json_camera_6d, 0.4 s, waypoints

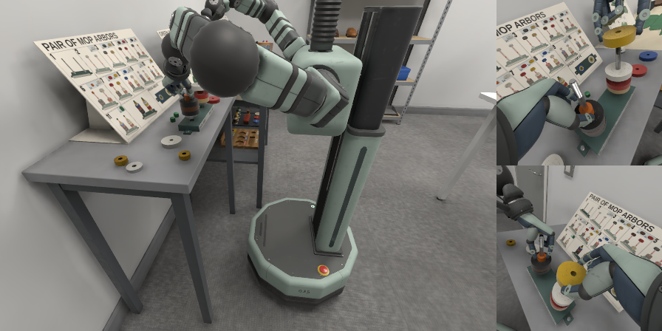R -177 -353 758, 15 98 11, -95 17 -27, 29, tips 12 10 104, 12 65 105, 6 37 53, -8 36 47. L -193 -219 702, 25 47 85, 86 30 -42, 11, tips 13 -21 105, 13 -50 106, 6 -37 52, -8 -36 47. Base. Camera 1150, 0 -82 -57
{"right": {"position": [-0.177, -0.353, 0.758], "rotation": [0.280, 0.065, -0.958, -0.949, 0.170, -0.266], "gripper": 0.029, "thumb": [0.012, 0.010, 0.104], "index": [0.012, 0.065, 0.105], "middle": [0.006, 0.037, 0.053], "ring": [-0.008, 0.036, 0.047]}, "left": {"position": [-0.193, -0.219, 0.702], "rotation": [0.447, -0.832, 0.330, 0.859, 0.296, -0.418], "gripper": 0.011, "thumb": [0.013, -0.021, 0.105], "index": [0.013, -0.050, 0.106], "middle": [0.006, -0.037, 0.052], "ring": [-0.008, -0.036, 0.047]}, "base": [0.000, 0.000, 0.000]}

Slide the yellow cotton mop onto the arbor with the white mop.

{"right": {"position": [-0.177, -0.347, 0.762], "rotation": [0.280, 0.065, -0.958, -0.949, 0.170, -0.266], "gripper": 0.014, "thumb": [0.013, 0.027, 0.102], "index": [0.014, 0.048, 0.102], "middle": [0.006, 0.038, 0.053], "ring": [-0.008, 0.036, 0.047]}, "left": {"position": [-0.193, -0.219, 0.702], "rotation": [0.447, -0.831, 0.330, 0.859, 0.296, -0.418], "gripper": 0.000, "thumb": [0.014, -0.034, 0.102], "index": [0.015, -0.036, 0.100], "middle": [0.006, -0.038, 0.053], "ring": [-0.008, -0.036, 0.047]}, "base": [0.000, 0.000, 0.000]}
